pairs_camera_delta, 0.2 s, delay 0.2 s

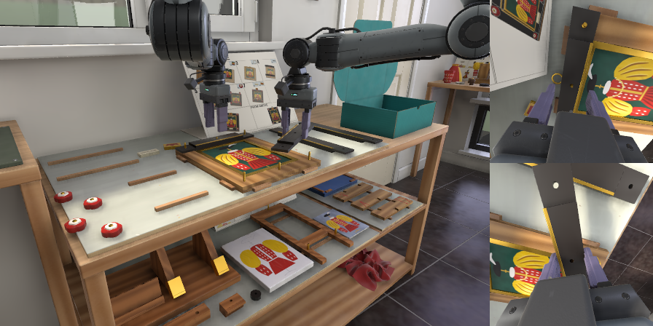R 138 -84 882, 1 93 37, 91 15 -39, 44. L -87 -114 967, 1 93 36, 61 28 -74, 57. Base. Camera 326, -1 -93 -36

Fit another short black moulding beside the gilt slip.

R: position x=-45 y=+29 z=-63 rotation rx=-0.3 ry=+21.5 rz=+8.5 grip=-13 | L: position x=+0 y=+0 z=+0 | base forward=+0 left=+0 turn_left=+0.0
